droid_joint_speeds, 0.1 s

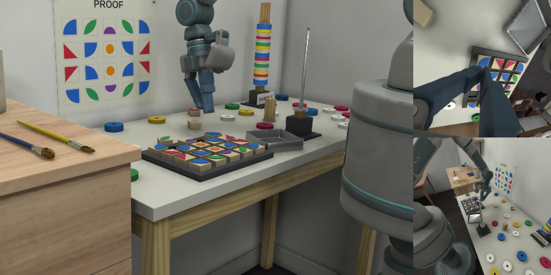R joints -5 47 99 8 48 -81, 531 70 91, -26 8 -96, -95 17 27, 2. Torso joints 229. Base. Camera -150 1013 348, 56 -78 -28, -80 -59 4

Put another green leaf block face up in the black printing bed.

[0.39, -0.04, 0.12, 0.69, -0.30, -0.62, 0.60, 0.000, 0.000, 0.000, 0.00]
